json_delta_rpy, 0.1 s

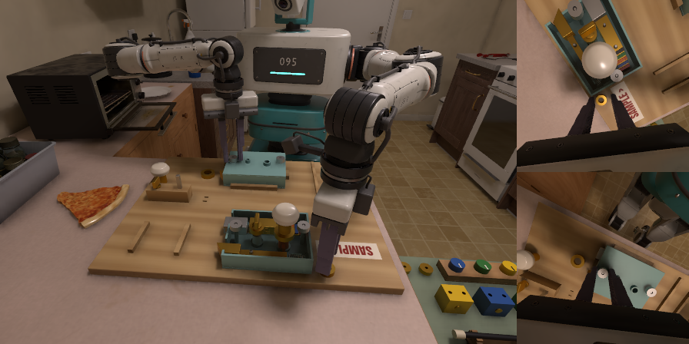R 354 -111 975, -1 0 -100, -43 90 0, 28. L 624 143 950, 0 0 -100, -97 24 0, 39. Base. Camera 968 95 1331, -83 -18 -53, -22 98 0

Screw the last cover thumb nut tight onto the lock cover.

{"right": {"position": {"x": 0.0, "y": 0.5, "z": 0.1}, "rotation": {"roll": 0.0, "pitch": 0.1, "yaw": 10.3}, "grip": 0.00}}
